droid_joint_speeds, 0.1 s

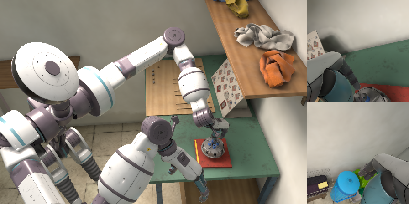R joints 108 14 -58 105 52 -114 70, 686 101 459, 0 0 -100, 100 0 0, 119, tips 21 -14 152, 30 130 154, 6 130 155. L joints -15 104 16 118 55 -82 122, 558 581 142, 0 -1 -100, -23 -97 0, 9, tips 21 -38 154, 23 -80 155, 9 -54 93. Torso joints 475. Base. Camera 959 -336 1351, -50 52 -69, 75 66 -4

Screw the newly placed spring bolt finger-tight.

[0.01, -0.01, 0.00, 0.01, 0.00, -0.01, 0.01, 0.00, 0.000, 0.000, 0.000, 0.000, 0.000, 0.000, 0.000, 0.000, 0.000, -0.24, 0.19, 0.13, -0.11, 0.29, -0.12, 0.46, 0.99, 0.000, 0.000, 0.000, 0.000, 0.000, 0.000, 0.000, 0.000, 0.000, 0.000, 0.000, 0.000, 0.00]
